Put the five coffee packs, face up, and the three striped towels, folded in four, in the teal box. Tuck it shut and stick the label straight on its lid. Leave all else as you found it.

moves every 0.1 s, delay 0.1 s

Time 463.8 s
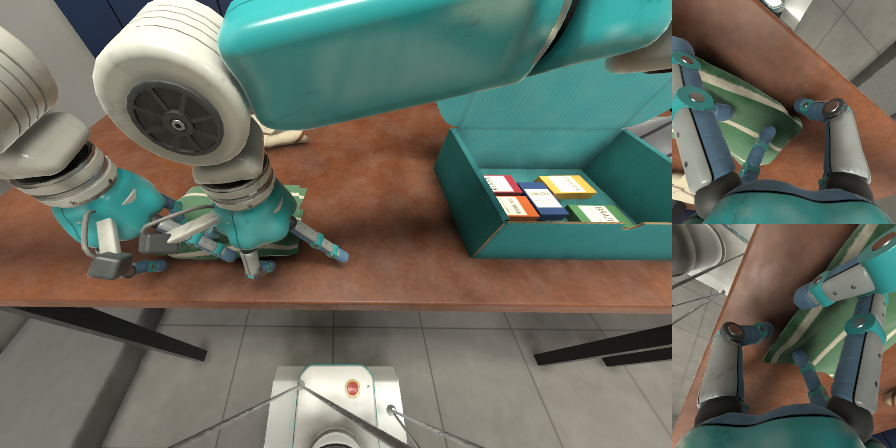C552 R479570289501600509520492598035t500476623i593500611m500524623r405500609e550501287 L443568290501600509480508402034t500524623i596500608m500476623r406500611e375492270 E500552

R500501499 L500501500
R500501499 L500501500
R500502500 L501502499
R500502500
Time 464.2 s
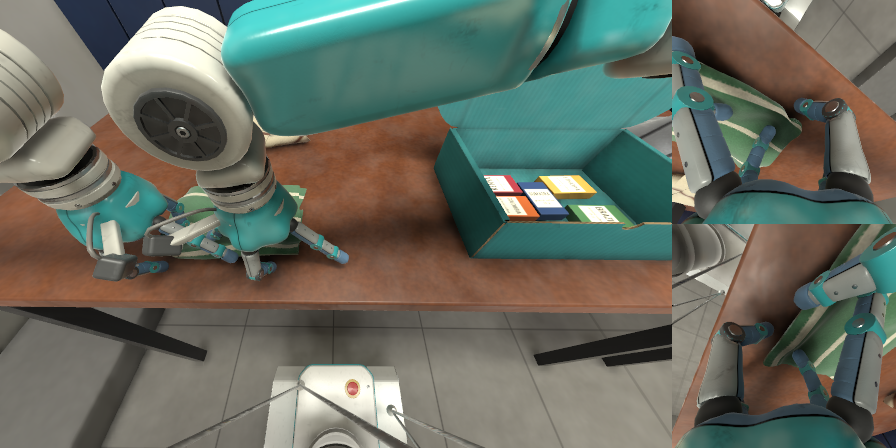C552 R479571289500600509520492598035t500476623i593500611m500524623r405500609e550501287 L443570290500600508480508402034t500524623i596500608m500476623r406500611e376492271 E500552

R500502500t500500501 L500501499
L499501500
hold
Rt500499501
Lm500499501
Rt500498501m500500501
Rt500504500m500496500r499500499 Lt500496500m500504500r497500498
Rm500495500 Lm500505500
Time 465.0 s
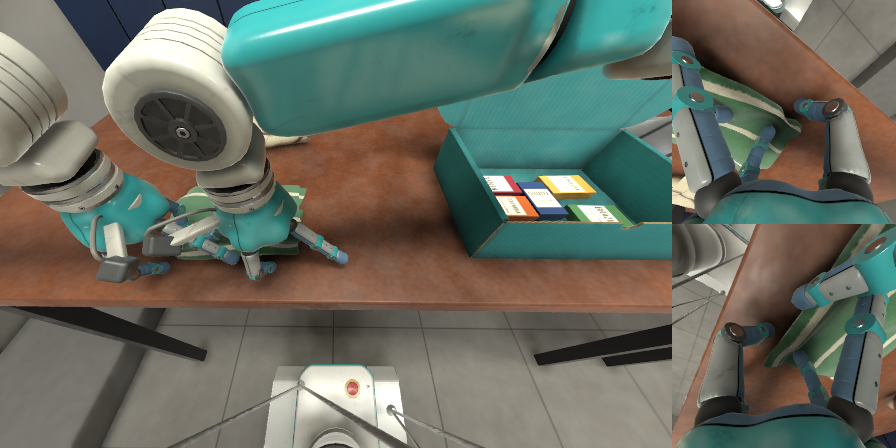C552 R479571289500600508520492598034t500477623i593500611m500525623r405500609e550501287 L443570290501600508480508402034t500524623i596500608m500476623r406500611e376492271 E500552

Rt500504500m500495500 Lt500496500m500505500
R501501500t500504500m500495500 Lt500496500m500505500
Rt500504500m500495500 Lt500496500m500505500
Rt500504500m500495500 Lt500496500m500505500
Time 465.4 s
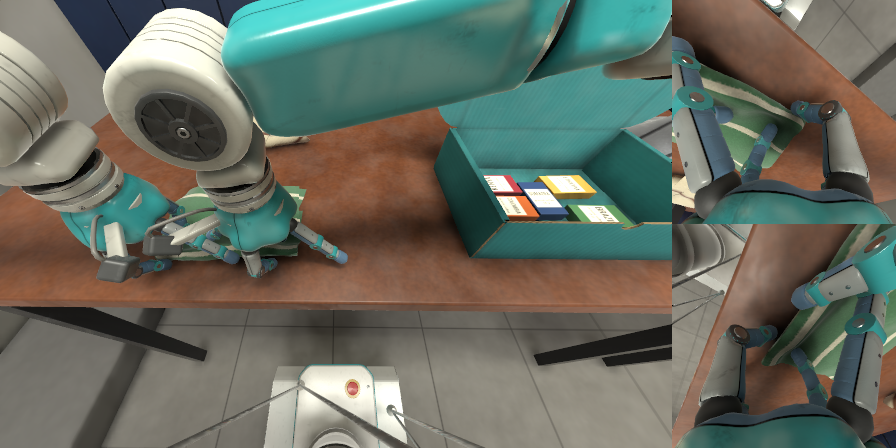C552 R479571289500600509520491598025t500482623i593500611m500520623r405500610e550501287 L443570290501600509480509402025t500518623i596500608m500480623r404500609e376492270 E500552

Rt500504500m500495500 Lt500496500m500506500
Rt500504500m500495500 Lt500495500m500506500
Rt500504500m500495500 L499502499t500495500m500501499
Rt500504500m500499500 L499502499t500494500
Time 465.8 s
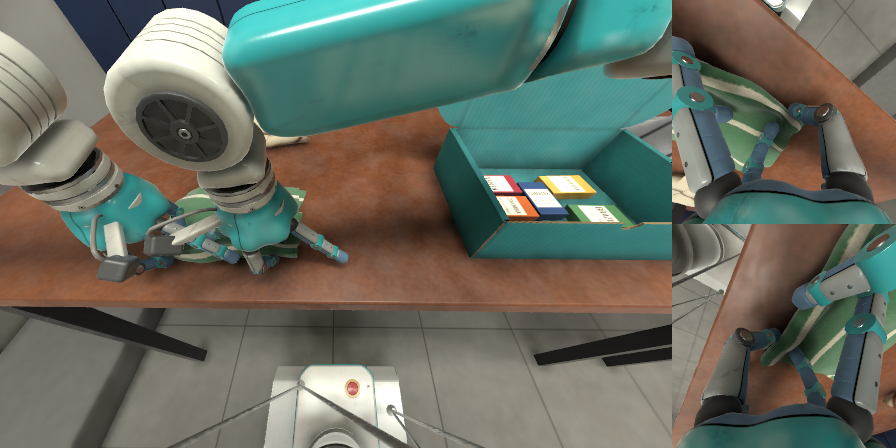C552 R479571289500600509520491598016t500487623i593500611m500516623r405500610e550501287 L443570290501600509480509402018t500515624i596500608m500483624r404500609e376492270 E500552

Rt500505500m500501500 Lt500494499
Rt500505500 L500501499t500494499
Rt500506500 L500501500t500494499
Rt500506499 Lt500494499m500501500
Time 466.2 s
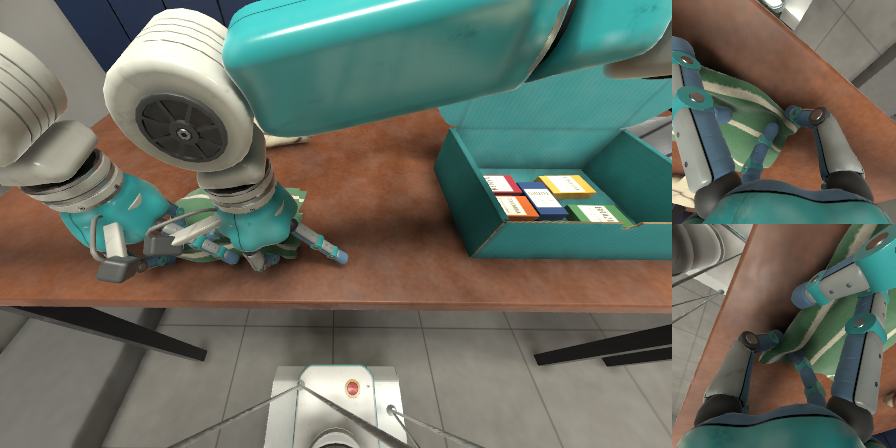C552 R479571289500600509520491598013t500491624i593500611m500517623r405500610e550501287 L443570290501600509480508402015t500510624i596500608m500482623r404500609e376492271 E500552

Rt500507499 Lt500494499
Rt500507499
R500502500t500507499 Lt500493496i499500501m500509496r501500501
Rt500504498m500496499 Lt500488492i495500504m500518491r505500504
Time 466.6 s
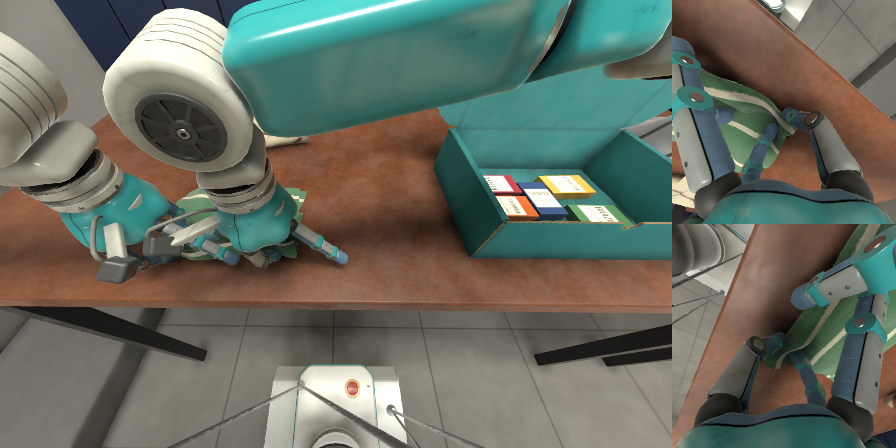C552 R479571289500600509520491598008t500496624i593500611m500517623r405500610e550501287 L443570290501600509480509402012t500507624i596500608m500482623r404500609e376493271 E500552

Rt500510493i501500499m500486494r501500500 Lt500484489m500524487
R501501501t500515489i498500501m500478489r503500503 L499501500i495500504m500520489r505500504
Rt500516488i496500503m500478487r505500504 Li495500504m500519489r505500504
R500501500t500515490i495500504m500481489r505500504 Li495500504r505500504
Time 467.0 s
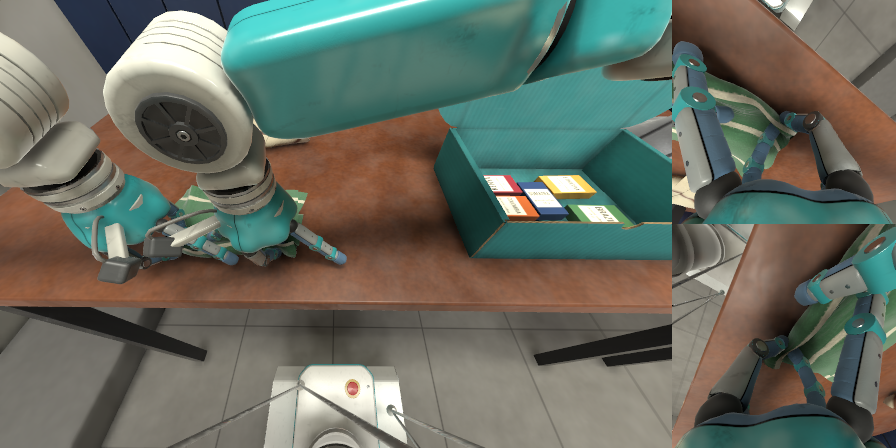C552 R479571289500600509520491598001t500499623i591500613m500513621r408500613e550502287 L443570290501600509480509402002t500503621i591500613m500487621r409500613e376493271 E500552

Ri497500502r505500504 L499501500i494500504r506500504
Ri498500501r505500503 Li494500504r506500504
R500501500i498500501r503500502 Li494500504r506500504
Ri496500502r502500501 Li494500503r506500503
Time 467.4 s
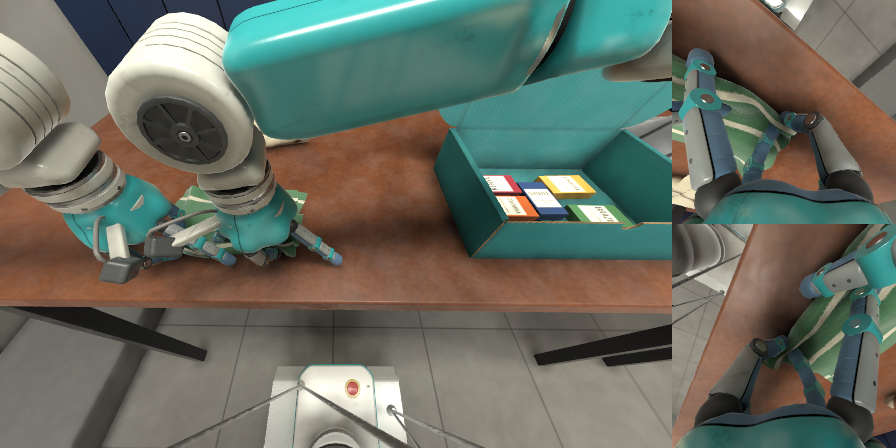C552 R479571289500600509520491598000t500499623i586500616m500512621r415500617e550502287 L443570290501600509480509402002t500503621i584500617m500487621r416500618e376493271 E500552

Ri495500503r504500502 Li495500503r504500502
R500502500i494500503 L498502500i496500502
Ri494500503r504500502 Li496500502r503500501
R501501500i494500503r504500502 L498501500i498500501
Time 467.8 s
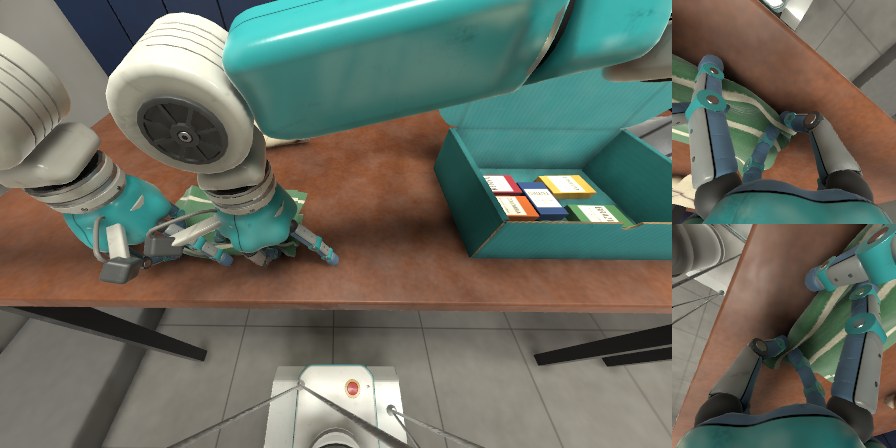C552 R478571289500600509520491598000t500499622i583500618m500513621r419500619e550502287 L443570290501600509480509402002t500503621i579500621m500488621r420500620e376493271 E500552

Ri494500503r504500502 Li498500501r503500501
Ri494500503r504500502 Li498500501r502500501
hold
Rr503500501
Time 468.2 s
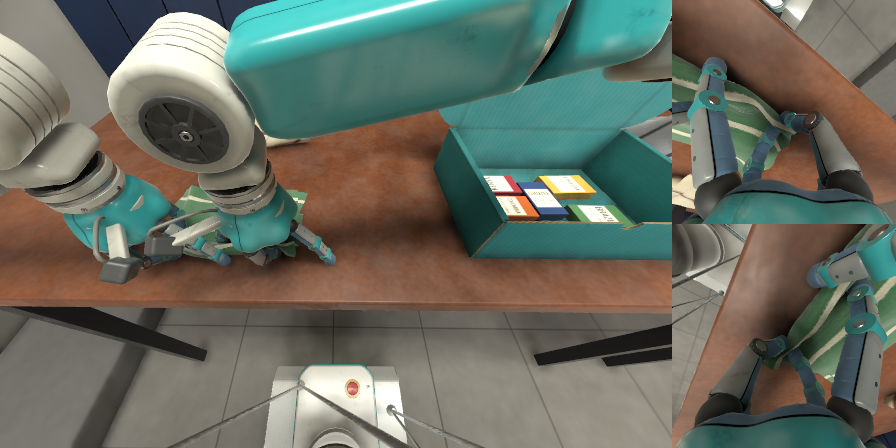C552 R479571289500600509520491598000t500499623i581500619m500512621r423500621e550502287 L443570290501600509480509402002t500503621i577500622m500488621r424500621e376493271 E500552

Ri495500503
Rr501500500
R501502500
Ri496500502 L499502500
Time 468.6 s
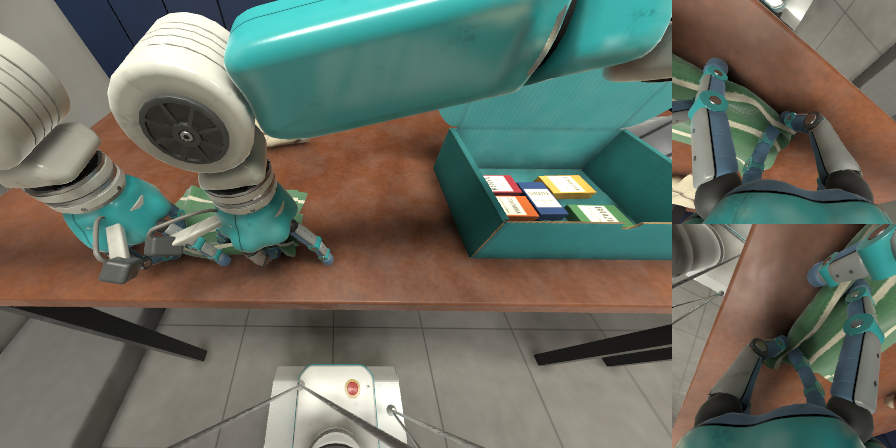C552 R479571289500600509520491598000t500499623i580500620m500512621r425500622e550502287 L443570290501600509480509402002t500503621i576500622m500488621r424500622e376493271 E500552

hold
L498501500m500518490
hold
hold
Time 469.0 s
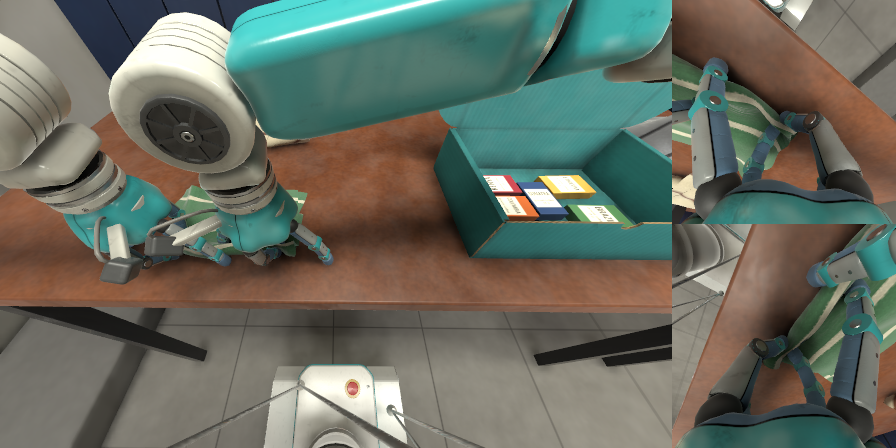C552 R479571289500600509520491598000t500499623i580500620m500512621r425500622e550502287 L443570290501600509480509402002t500503621i576500622m500488621r424500622e376493271 E500552

R501501499
hold
L498502500
hold
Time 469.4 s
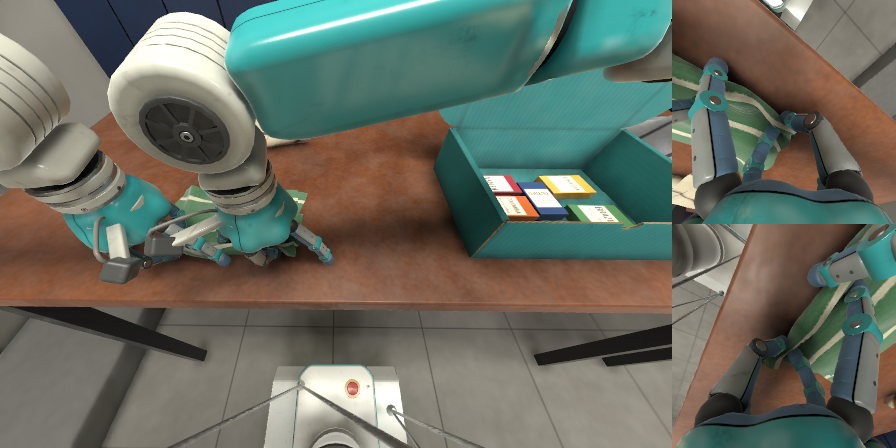C552 R479571289500600509520491598000t500499623i580500620m500512621r425500622e550502287 L443570290501600509480509402002t500503621i576500622m500488621r424500622e376493271 E500552

R500502500
hold
hold
hold
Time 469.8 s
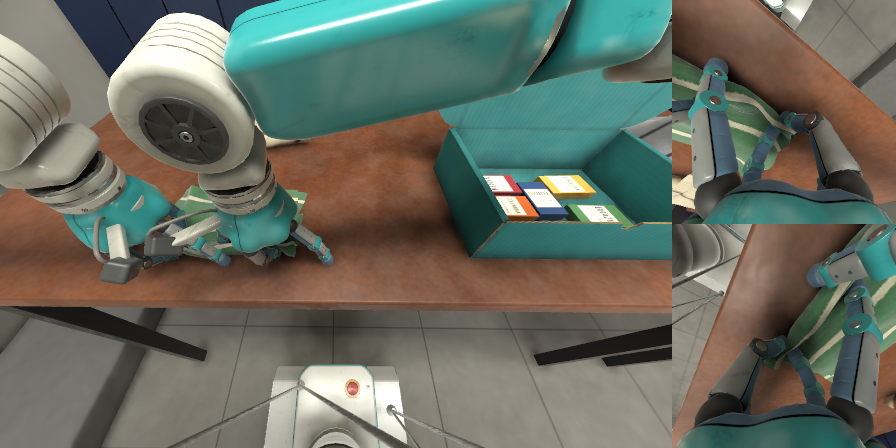C552 R478571289500600509520491598000t500499623i580500620m500513621r425500622e550502287 L443570290501600509480509402002t500503621i576500622m500488621r424500622e376493271 E500552

hold
R501498500 L498498500
R501493501 L498493501499499501500
R500487503499499500500 L499488502
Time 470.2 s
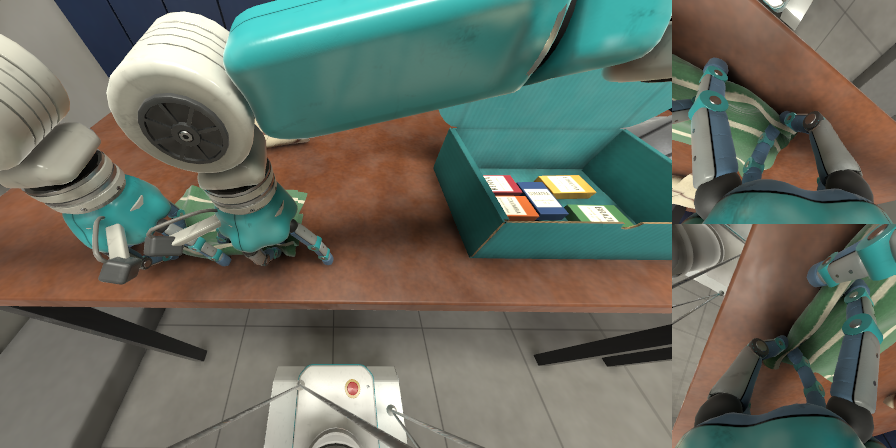C552 R479570289500600509520491598000t500499623i578500621m500512621r425500622e550501287 L443570290501600509480509402001t500503621i576500622m500488621r425500622e376492271 E500552

R500483504i498500501 L500483502499500501500t500488492
R500479504499500500500 L500479502
R500477504498500500500 L500476503498500500500
R500476504498500499500i499500500 L501475504497500500500
